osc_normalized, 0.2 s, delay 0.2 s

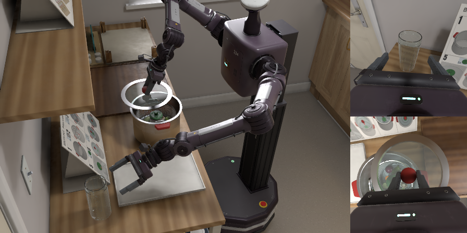R 517 -94 207, 42 -8 -91, -18 -98 0, 41. L 779 342 159, 94 6 -34, 6 -100 0, 110. Base. Camera 943 1296 1263, -29 -71 -64, -93 37 1

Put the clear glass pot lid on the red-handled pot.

[-0.039, 0.164, 0.002, -0.004, 0.000, 0.000, 0.43, 0.000, 0.000, 0.000, -0.004, 0.000, 0.000, -0.99, 0.000, 0.000, 0.000]
